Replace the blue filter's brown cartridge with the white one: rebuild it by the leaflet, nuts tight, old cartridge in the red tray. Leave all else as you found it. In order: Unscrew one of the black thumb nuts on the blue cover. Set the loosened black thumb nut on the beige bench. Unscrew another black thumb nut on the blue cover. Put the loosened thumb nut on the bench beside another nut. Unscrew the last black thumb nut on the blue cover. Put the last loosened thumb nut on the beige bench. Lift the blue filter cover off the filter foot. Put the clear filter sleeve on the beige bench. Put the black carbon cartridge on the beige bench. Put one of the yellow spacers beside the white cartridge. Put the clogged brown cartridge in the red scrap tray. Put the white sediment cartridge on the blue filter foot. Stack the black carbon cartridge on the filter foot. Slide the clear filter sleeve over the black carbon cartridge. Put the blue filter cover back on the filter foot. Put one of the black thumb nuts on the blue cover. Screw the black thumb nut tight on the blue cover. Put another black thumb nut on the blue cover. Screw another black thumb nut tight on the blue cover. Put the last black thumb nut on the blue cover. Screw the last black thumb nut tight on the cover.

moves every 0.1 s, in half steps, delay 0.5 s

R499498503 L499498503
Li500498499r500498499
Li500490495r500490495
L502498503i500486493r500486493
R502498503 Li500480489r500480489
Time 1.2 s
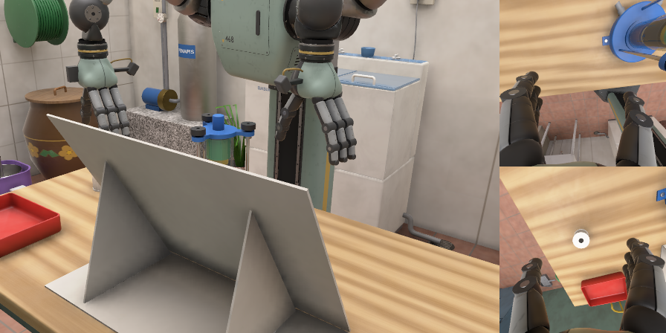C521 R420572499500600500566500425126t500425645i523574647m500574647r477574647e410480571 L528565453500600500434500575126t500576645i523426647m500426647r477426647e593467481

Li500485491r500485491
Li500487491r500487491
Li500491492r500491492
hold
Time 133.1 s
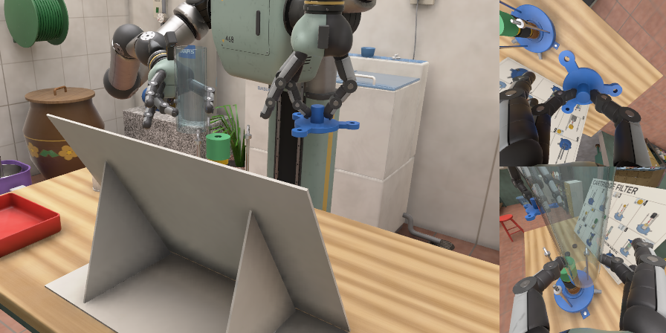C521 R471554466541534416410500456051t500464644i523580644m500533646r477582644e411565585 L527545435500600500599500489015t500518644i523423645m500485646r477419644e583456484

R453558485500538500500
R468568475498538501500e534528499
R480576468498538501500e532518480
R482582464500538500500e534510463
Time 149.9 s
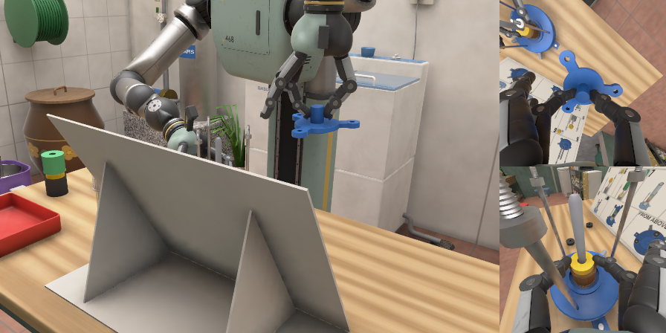C521 R486588465557535426421500439030t500474644i523596635m500522646r477598633e414570588 L527545435500600500599500489015t500518644i523423645m500485646r477419644e583456484

R496416505500502500500e480458481
R483424511500508500500r500499500e480466493
R469438522500514500500e478478510
R449456531497522499500e475494532
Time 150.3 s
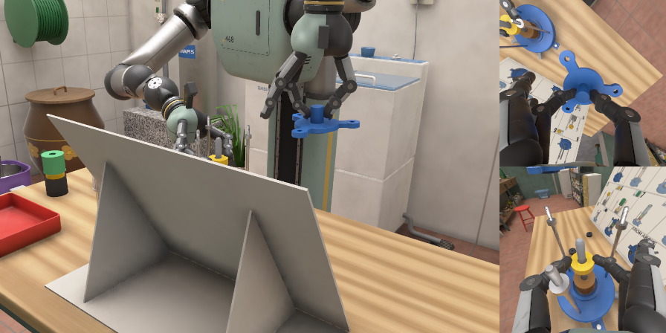C521 R486574465557535425421500439030t500475644i523587641m500522646r477591639e411565585 L527545435500600500599500489015t500518644i523423645m500485646r477419644e583456484

R436476538498530501500e473504547
R431496541500534500500e477514554
R431512541500536500500e485522559
R431524541500536500500e491530562
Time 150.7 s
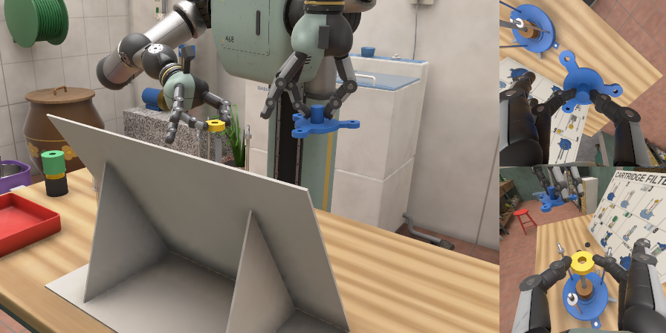C521 R483558466554535423418500442030t500475644i523585643m500522646r477587642e407558582 L527545435500600500599500489015t500518644i523423645m500485646r477419644e583456484

R431532541500536500500e497532565
R431536541500538500500e500534566
R430536539498536501500e504532564
R432538538498536501500e508532564
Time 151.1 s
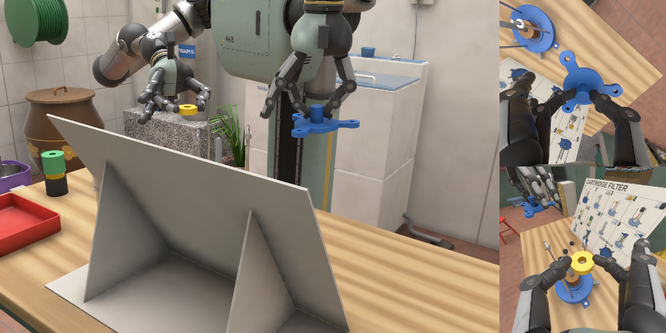C521 R469554473535534413407500462030t500475644i523584643m500522646r477584643e402558591 L527545435500600500599500489015t500518644i523423645m500485646r477419644e583456484

R432538538500536500500e512530559
R430536539500538500500e513524552
R432536538498538501500e510520543
R432536538498538501500e509514529
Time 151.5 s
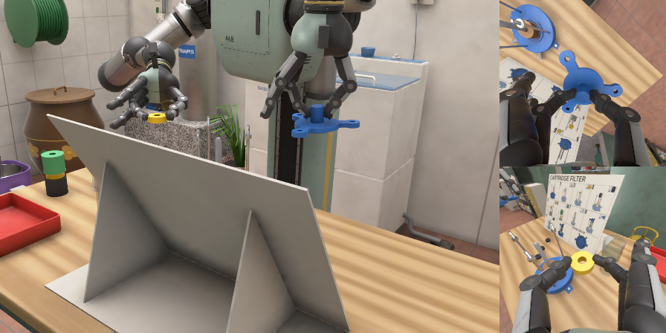C521 R453561481510534407401500489030t500475644i523584643m500522646r477584643e400564606 L527545435500600500599500489015t500518644i523423645m500485646r477419644e583456484

R432534538498536501500e508510514
R436532533498534501500e506508499
R443528529500530500500e508508489
R459518521500522500500e507506484
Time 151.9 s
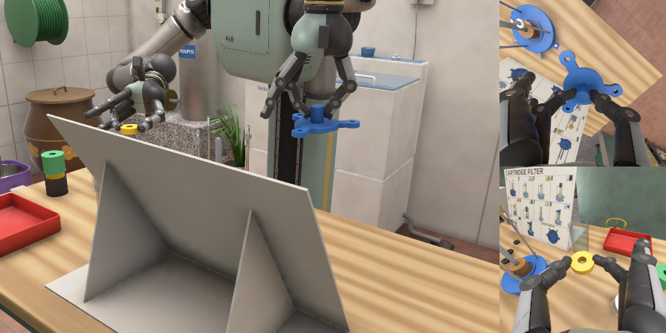C521 R437570489485534407401500516030t500475644i523584643m500522646r477584643e402570619 L527545435500600500599500489015t500518644i523423645m500485646r477419644e583456484

R477510513498514501500
R490504506
hold
hold
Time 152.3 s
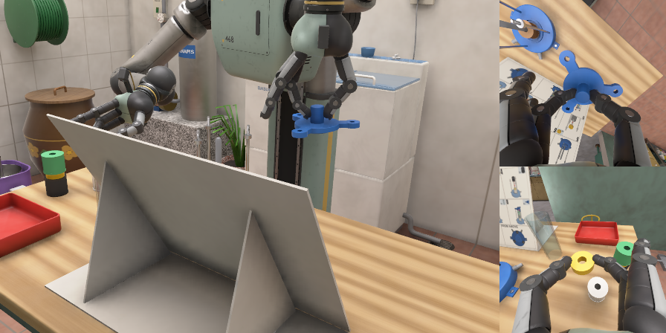C521 R423578497462534414408500540030t500475644i523584643m500522646r477584643e404572623 L527545435500600500599500489015t500518644i523423645m500485646r477419644e583456484

hold
hold
hold
hold
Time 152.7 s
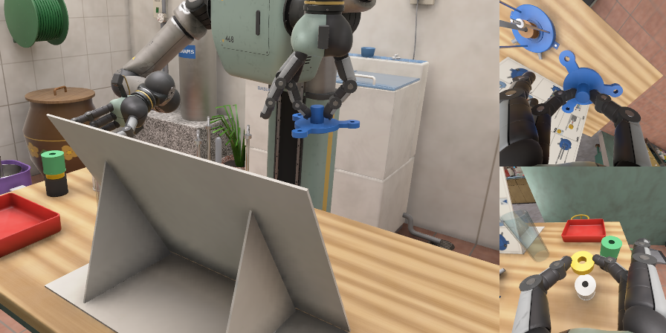C521 R418580499455534417412500548030t500475644i523584643m500522646r477584643e405574622 L527545435500600500599500489015t500518644i523423645m500485646r477419644e583456484

R502506503
R503516505
R505532509
R503544510
R503550510e508508510
R504546507
R500534504
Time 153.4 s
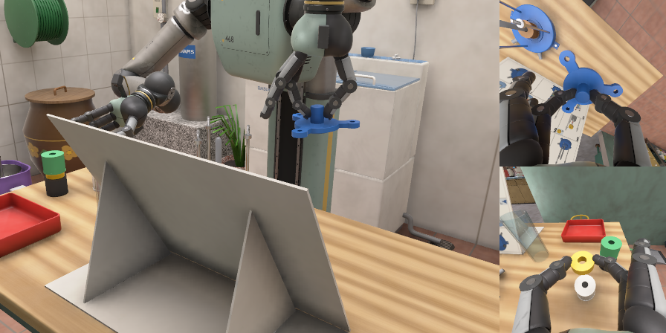C521 R418581499455534417412500548030t500475644i523584643m500522646r477584643e405574622 L527545435500600500599500489015t500518644i523423645m500485646r477419644e583456484

R502524503
R502516503
R501508502
hold
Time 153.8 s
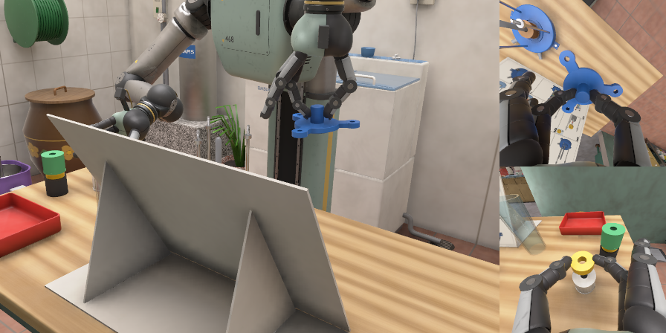C521 R419590500455534417412500548030t500475644i523584643m500522646r477584643e407576624 L527545435500600500599500489015t500518644i523423645m500485646r477419644e583456484

hold
hold
R500498504500498500500t500506499i500502499m500490497r500503498
Rt500499500i500501500m500499500r500501500
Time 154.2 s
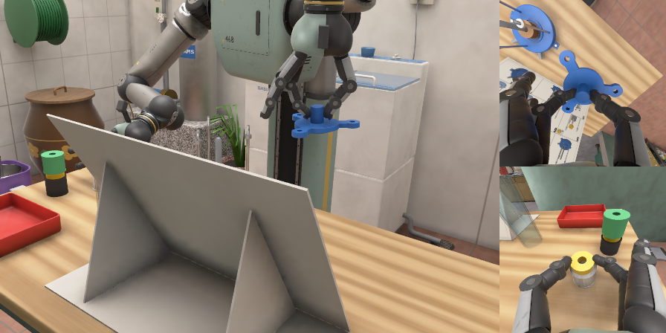C521 R419596500455534417412500548030t500475644i523584643m500522646r477584643e409577625 L527545435500600500599500489015t500518644i523423645m500485646r477419644e583456484

R499498503500498500500m500501500
hold
Rt500499500i500499500m500501500
R502496503i500501500m500501500
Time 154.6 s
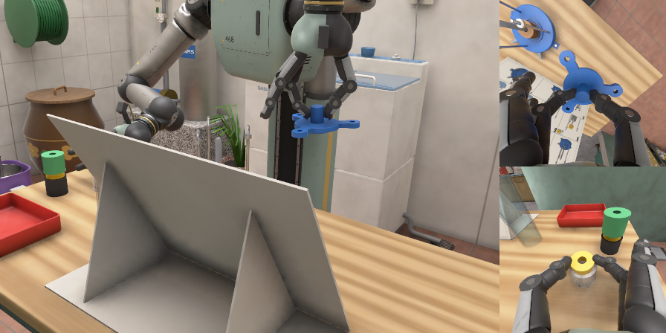C521 R419596500455534417412500548030t500475644i523584643m500522646r477584643e409578625 L527545435500600500599500489015t500518644i523423645m500485646r477419644e583456484

R504492507t500495500i500503498m500506500r500504497
R507486512t500493500i500511493m500508500r500511493
R513476520500498500500t500494500i500511492m500506500
R521468525500496500500t500499500i500513490m500501500r500511492e491492509
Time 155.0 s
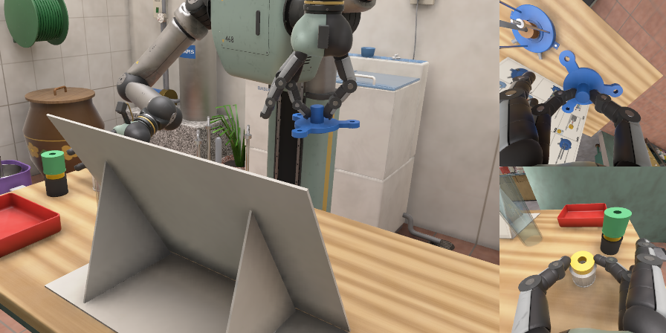C521 R419596500456534417411500546034t500473644i523585643m500524646r477584643e408577626 L527545435500600500599500489015t500518644i523423645m500485646r477419644e583456484

R531464519500488500500t500497500i500508493m500503500r500508493
R540464505498480501500t500495500i500508493m500505500r500508494
R548470492498472501500i500507494
R553474480500464500500r500504497
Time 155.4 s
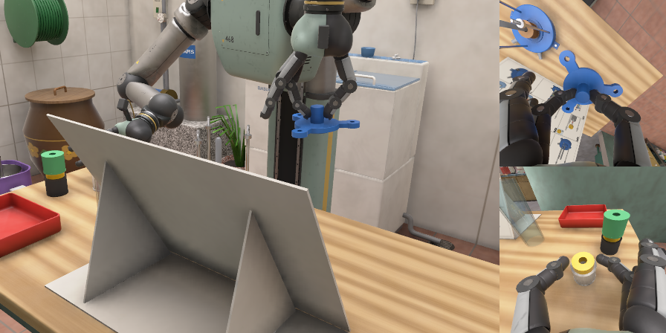C521 R420594502457534417411500546044t500469644i523590639m500530646r477590639e408577627 L527545435500600500599500489015t500518644i523423645m500485646r477419644e583456484

R557476475500460500500i500503498e458448503
R557480475500460500500i500503497e461450492
R557482475502460499500e467456482
R558486472502458499500e472460474
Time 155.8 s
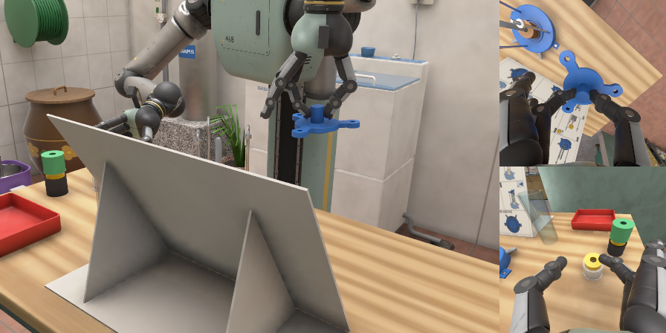C521 R427587504466534412407500536051t500465644i523597634m500534646r477600631e405574629 L527545435500600500599500489015t500518644i523423645m500485646r477419644e583456484

R558496472501458497500e480468468
R556504473501460497500e487476464
R554514474500460500500e492484461
R555518472500460500500e497488454
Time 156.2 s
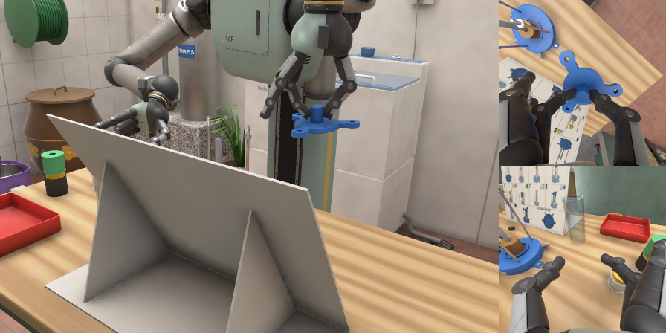C521 R440582498491533406400499509056t500463644i523601631m500536646r477603629e398565630 L527545435500600500599500489015t500518644i523423645m500485646r477419644e583456484

R557522471502460499500e500490447
R555520472502460499500e503490443
R550520475500462500500e506492444
R545516477500468500500e508494448
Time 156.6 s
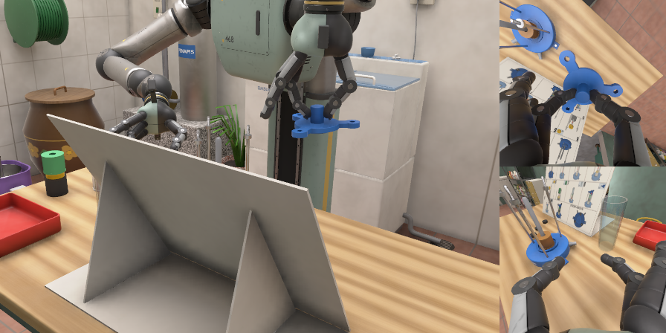C521 R453582492519534408402500480056t500462644i523602629m500536646r477603629e394559623 L527545435500600500599500489015t500518644i523423645m500485646r477419644e583456484

R532510484500478500500e508494457
R520506491500486500500
R511502499500492500500
hold
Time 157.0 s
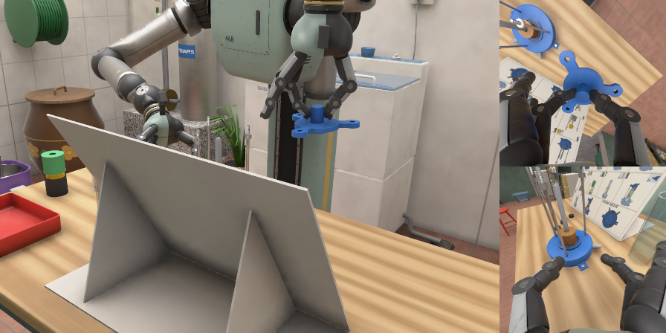C521 R465587485545534418412500452056t500462644i523603629m500536646r477603629e394557612 L527545435500600500599500489015t500518644i523423645m500485646r477419644e583456484

hold
hold
hold
hold
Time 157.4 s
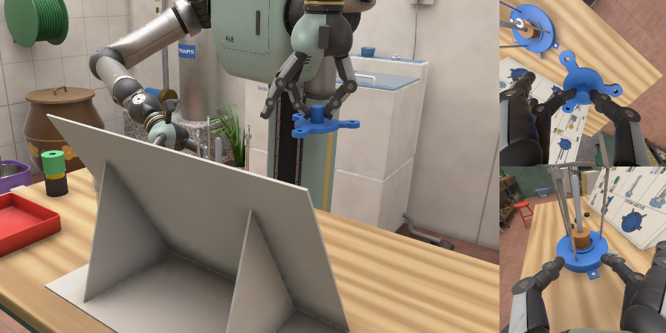C521 R472590482557534425421500439056t500462644i523603629m500536646r477603629e396556604 L527545435500600500599500489015t500518644i523423645m500485646r477419644e583456484

hold
R504500495
R513504486
R524508473
R532508459
R539508451498500501500
R541508450e532508443
R536506457e529502449
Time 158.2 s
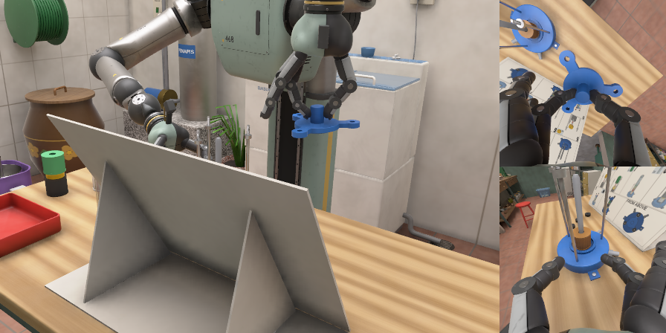C521 R472590481557534426421500439056t500462644i523603629m500536646r477603629e396556603 L527545435500600500599500489015t500518644i523423645m500485646r477419644e583456484

R527502467t500501500m500498500
R517500481t500505500m500495500
R510498492t500508500m500492500
Rt500502500m500497500
